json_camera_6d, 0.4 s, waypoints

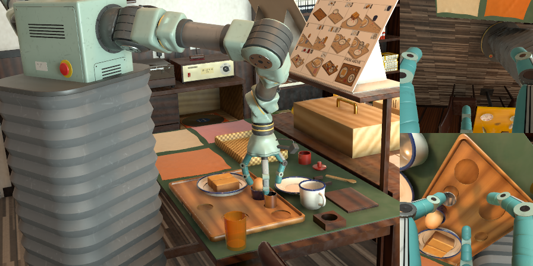R 182 140 1532, 7 95 31, -89 20 -42, 73, tips 0 -45 147, 38 22 147, -39 22 146. L -389 -372 1996, 6 95 30, 79 13 -60, 142, tips 0 82 147, 71 -41 147, -71 -41 147. Base. Camera 702, -6 -95 -30
{"right": {"position": [0.182, 0.140, 1.532], "rotation": [0.461, 0.242, -0.854, -0.885, 0.197, -0.421], "gripper": 0.073, "thumb": [0.000, -0.045, 0.147], "index": [0.038, 0.022, 0.147], "middle": [-0.039, 0.022, 0.146]}, "left": {"position": [-0.389, -0.372, 1.996], "rotation": [0.608, -0.272, 0.746, 0.792, 0.135, -0.596], "gripper": 0.142, "thumb": [0.000, 0.082, 0.147], "index": [0.071, -0.041, 0.147], "middle": [-0.071, -0.041, 0.147]}, "base": [0.000, 0.000, 0.000]}

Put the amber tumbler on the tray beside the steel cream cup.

{"right": {"position": [0.094, 0.171, 1.381], "rotation": [0.461, 0.243, -0.853, -0.885, 0.196, -0.423], "gripper": 0.073, "thumb": [0.000, -0.045, 0.147], "index": [0.039, 0.023, 0.147], "middle": [-0.039, 0.023, 0.146]}, "left": {"position": [-0.389, -0.372, 1.996], "rotation": [0.608, -0.273, 0.746, 0.792, 0.135, -0.596], "gripper": 0.142, "thumb": [0.000, 0.082, 0.147], "index": [0.071, -0.041, 0.147], "middle": [-0.071, -0.041, 0.147]}, "base": [0.000, 0.000, 0.000]}
